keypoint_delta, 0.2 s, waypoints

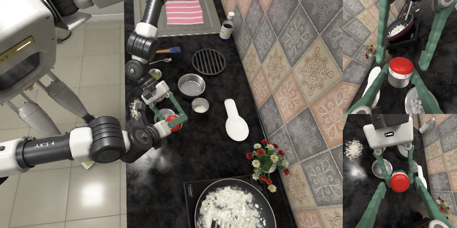R 16 699 313, 41 72 56, 77 -61 21, 87. L 36 733 338, 58 51 -63, -77 61 -21, 58. Camera 1761, 2 89 45, 100 -2 0

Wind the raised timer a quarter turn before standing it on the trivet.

R502504504508494501492506497 L500499500507495503493506499
